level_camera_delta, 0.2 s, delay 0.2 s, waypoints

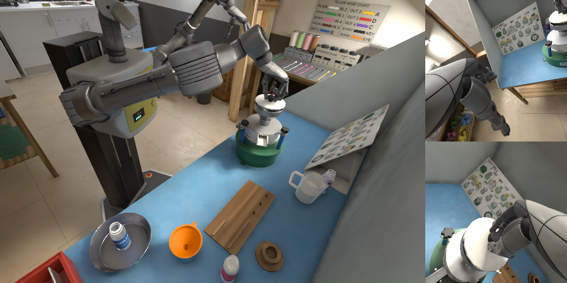R 265 370 737, 1 100 0, 98 -1 -22, 19, tips 16 32 134, 26 67 135, 7 68 135, -11 46 60. L 150 267 1190, 0 100 0, -95 0 30, 104, tips 9 10 133, 25 -112 135, 7 -113 135, -11 -113 131. Base. Camera 1464, 4 65 76, 100 -7 0

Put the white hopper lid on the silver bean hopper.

R500508500500500500486t501521493i497489496m500489495r500499501 L500500499500500500500 B500500500
